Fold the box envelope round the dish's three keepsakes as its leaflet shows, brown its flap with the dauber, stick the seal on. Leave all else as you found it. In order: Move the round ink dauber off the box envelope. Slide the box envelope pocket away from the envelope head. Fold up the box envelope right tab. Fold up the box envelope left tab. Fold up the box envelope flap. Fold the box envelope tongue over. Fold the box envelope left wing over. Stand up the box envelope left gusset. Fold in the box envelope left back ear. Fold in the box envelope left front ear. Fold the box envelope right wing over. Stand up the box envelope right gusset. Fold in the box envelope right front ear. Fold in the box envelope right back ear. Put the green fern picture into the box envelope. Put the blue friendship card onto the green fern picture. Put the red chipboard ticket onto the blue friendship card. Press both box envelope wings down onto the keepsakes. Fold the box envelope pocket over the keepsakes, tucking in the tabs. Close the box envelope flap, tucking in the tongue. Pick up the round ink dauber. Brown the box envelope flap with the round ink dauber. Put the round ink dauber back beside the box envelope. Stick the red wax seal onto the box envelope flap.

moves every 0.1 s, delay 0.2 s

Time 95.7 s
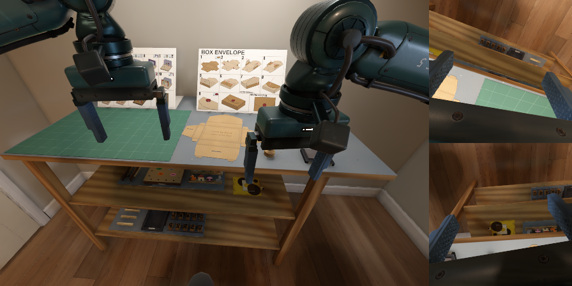C535 R531560304501600499400501495110e603523296 L463547319500600500400500495110e398515290 E496536

hold
B504498498
B514495494
B527489489
B539484485
B548481481
B553479478
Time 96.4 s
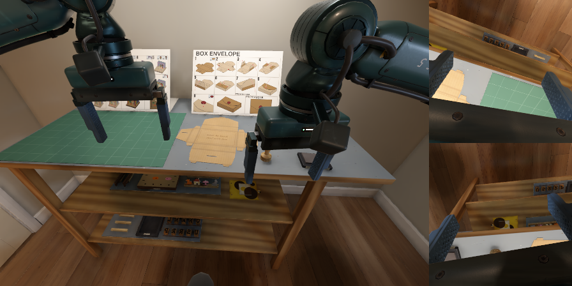C535 R531559304501600500400501495110e602523295 L463547319500600500400500495110e397515287 E496536

B555477477
B552478479
B546481481
B538485484
B526490489
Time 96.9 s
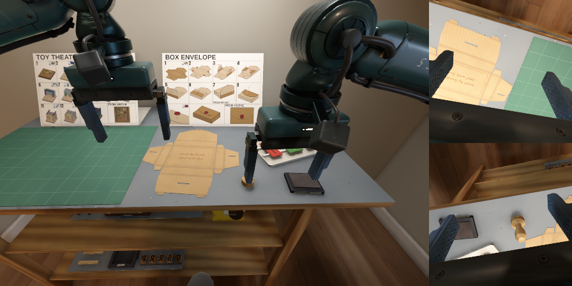C535 R531560304500600499400500495110e602523294 L463547319500600500400500495110e397515286 E496536

B513495494
hold
hold
hold
hold
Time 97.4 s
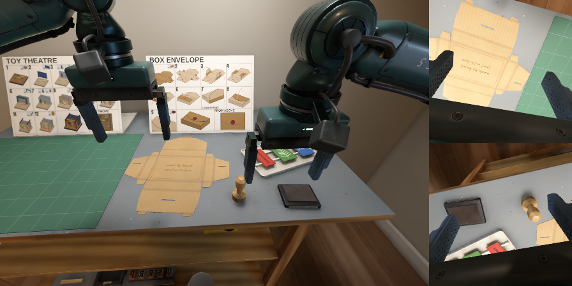C535 R531560304500600499400500495110e603523296 L463547319500600500400500495110e398515290 E496536

hold
hold
E497503
E492508
E490511
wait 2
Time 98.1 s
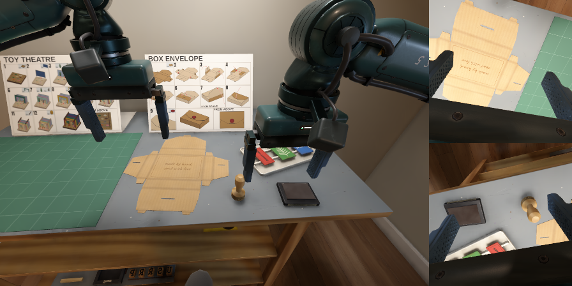C536 R530559305501600499400501494110e602523297 L462547319500600500400500494110e398515289 E495536

hold
hold
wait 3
R491507509500500500460
R482515518500500500460
R477519524500500500460
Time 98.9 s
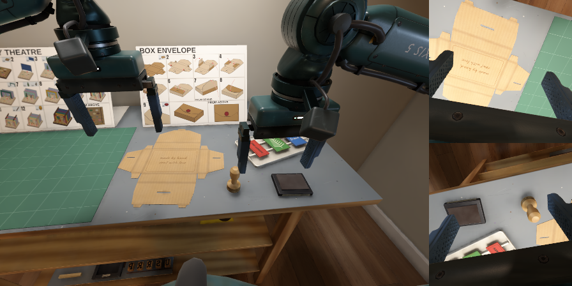C538 R528559306501600499400501491110e601522300 L460546318500600500400500491110e396514286 E494538

R476519525501500501460
R478518522501500501464
R481516519
R489509511
R497503504501501500500
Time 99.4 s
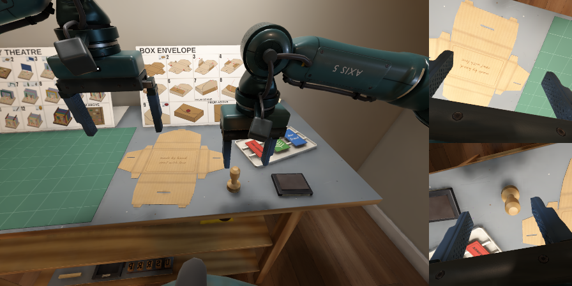C538 R517568318500600499400500491068e590527308 L460546318500600500400500491110e396514286 E494538

R500500500
hold
R500502500
R500514502
R499526502
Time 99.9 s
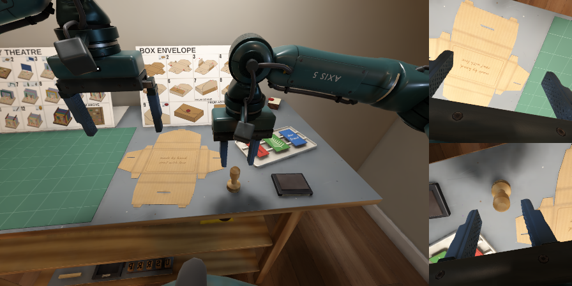C538 R514571320500600500400500492050e588528309 L460546318500600500400500491110e396514286 E494538

R499529501
R500524500e503508500
R500513500
R500504500
hold
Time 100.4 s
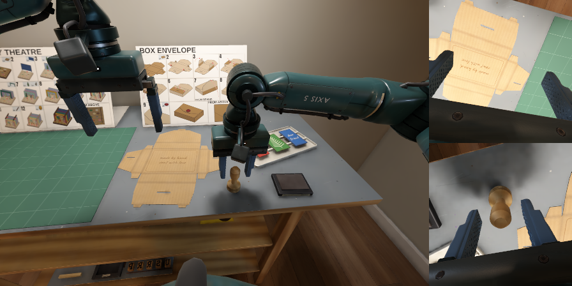C538 R514582321500600500400500492050e588533310 L459546318500600500400500491110e396514286 E494538

R500500500500500500460
R500500501500500500460
R500500501500500500460
R500500500500500500462
hold
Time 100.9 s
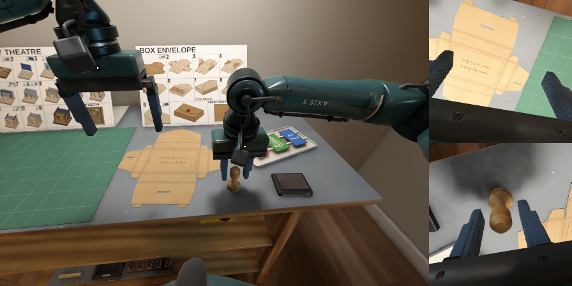C538 R514583321500600500400500492038e588533310 L460546318500600500400500491110e396514286 E494538

hold
hold
hold
R505482500
R512468501
R528474502
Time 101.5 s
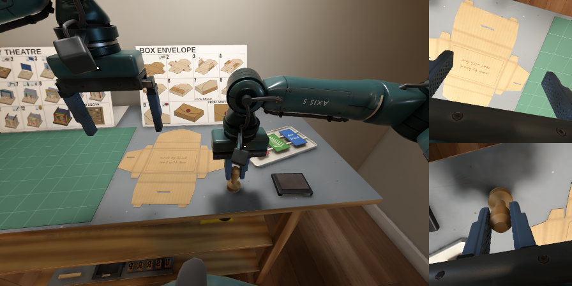C538 R514583321500600500400500492023e588533310 L460546318500600500400500491110e396514286 E494538

R543489503
R551498504
R552500503
R553500503e538505468
R552500504e535504466
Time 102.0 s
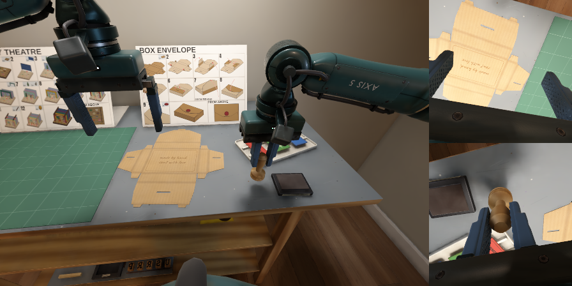C538 R531573322499600500400499492023e603531301 L460546318500600500400500491110e396514286 E494538

R552501504
R551501504
R552500504
R551502504
R544511503
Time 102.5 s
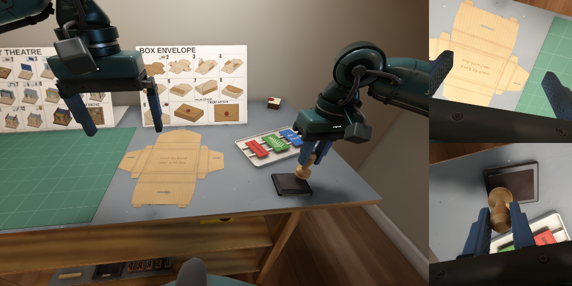C538 R560574324499600500400499492023e621535282 L460546318500600500400500491110e396514286 E494538

R534520502500500499500
R518523501
R505520501
R500511500
hold
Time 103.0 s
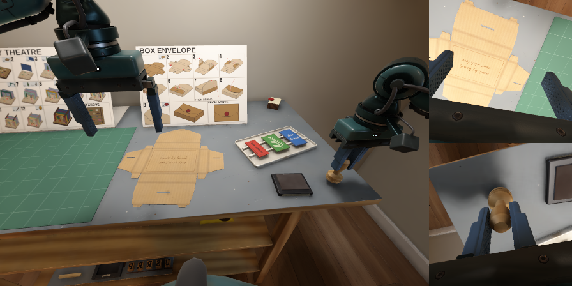C538 R581581325500600500400500492023e628540268 L459546318500600500400500491110e396514286 E494538

hold
R500502500500500500523
hold
hold
hold
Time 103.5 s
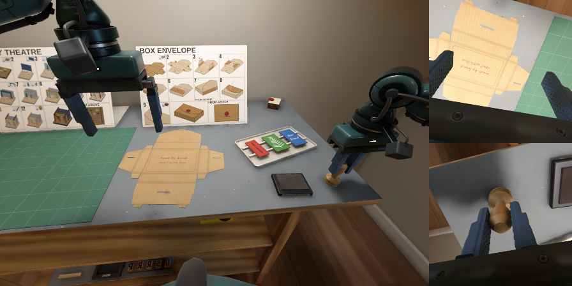C538 R581584325500600500400500492029e629540267 L460546318500600500400500491110e396514286 E494538

R500497500500500500540
R500485500500500500540
R498472500500500500540
R493465499500500500534
R487465498e493487513
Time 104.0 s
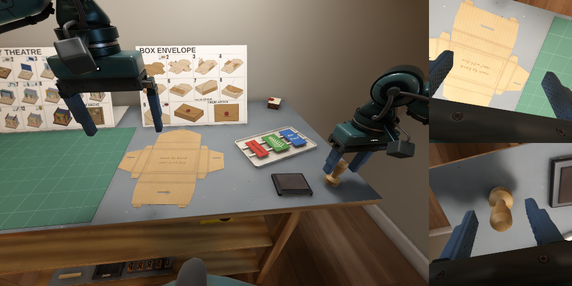C538 R581581325500600501400500492064e628540267 L460546318500600500400500491110e396514286 E494538

R477470496
R468477495
R463483495
R465485495
R479492496
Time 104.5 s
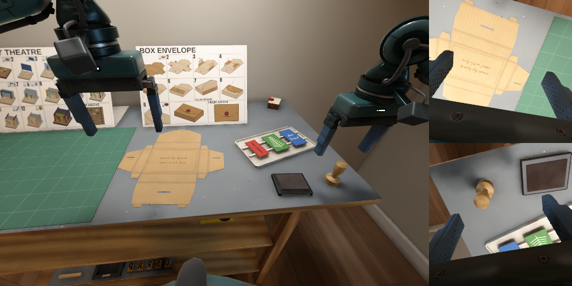C538 R571564323500600501400500492098e624534276 L460546318500600500400500491110e396514286 E494538

R493498498
R500500500
hold
hold
L501500500
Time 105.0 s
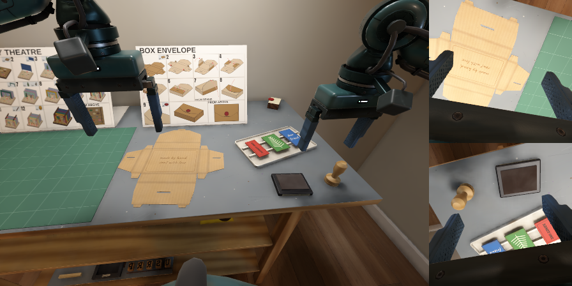C538 R562560322500600501400500492098e620531282 L460546318500600500400500491110e396514286 E494538

L504502498499500498500
L507503497497500496500e499501500
L511504495496499494500e499500499
L515505494495499491500e499500499
L519505492494499489500e498502499
L522504490492498487500e498503500
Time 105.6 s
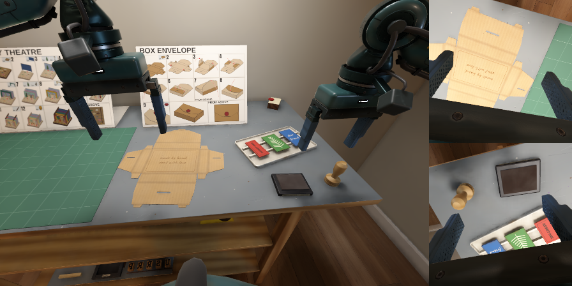C538 R562560322500600501400500492098e620531282 L463547317505600496401505490110e396514287 E494538

L526504488490497485500e498503500
L529502488489495484500e498501499
L531499488488493482500e498502499
L534495488486491480500e497504499
L535491490484489479500e497504499
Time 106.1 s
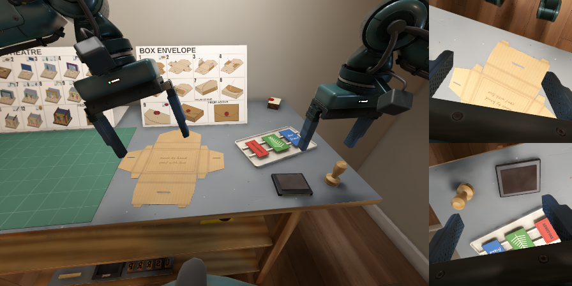C538 R562560322500600501400500492098e620531282 L475550311530593481405527483110e395515286 E494538

L535486494482486478500e496505499
L534482499480483477500e496504498
L532479507478480477500e496504498
L529477516476477478500e496505499
L525476525475475479500e496505499
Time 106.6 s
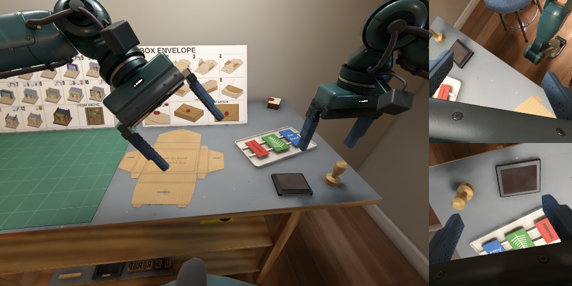C538 R562560322500600501400500492098e620531282 L494544306568565467429549449110e394517286 E494538

L520477534473472480500e497505499
L514479544471469481500e497505499
L507484551469468482500e498504500
L502491556468467484500e500503502
L497499558466467486500e503503504
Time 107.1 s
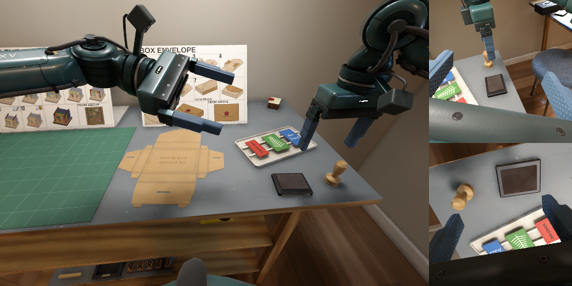C538 R562560322500600501400500492098e620531282 L507531321597521488483528406110e392519285 E494538

L494506555465469488500e505504506
L493514551464470490500e508502508
L493519543465472492500e511500509
L493526534464473494500e512499509
L494532526464475497500e513500510
